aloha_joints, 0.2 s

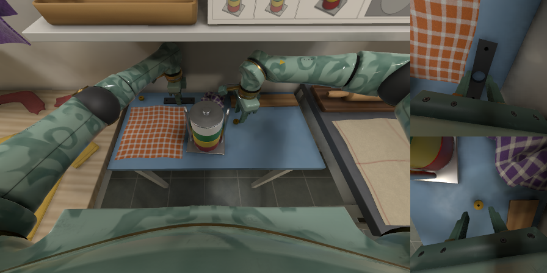R joints 96 32 -102 97 -123 90 -64, 507 -145 55, 1 0 -100, 98 22 1, 45. L joints 78 7 -66 43 93 -105 -25, 635 120 16, 0 -1 -100, 100 1 0, 33. Torso joints 268. Base. Camera 161 -1 505, 48 0 -88, -1 -100 0
[1.355, 0.116, -1.152, 0.744, 1.619, -1.828, -0.431, 0.30, 1.672, 0.565, -1.787, 1.685, -2.146, 1.576, -1.113, 0.41, 0.268, 0.000, 0.000, 0.000]

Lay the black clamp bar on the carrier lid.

[1.357, 0.138, -1.147, 0.793, 1.639, -1.862, -0.395, 0.24, 1.672, 0.565, -1.787, 1.686, -2.147, 1.576, -1.113, 0.41, 0.268, 0.000, 0.000, 0.001]
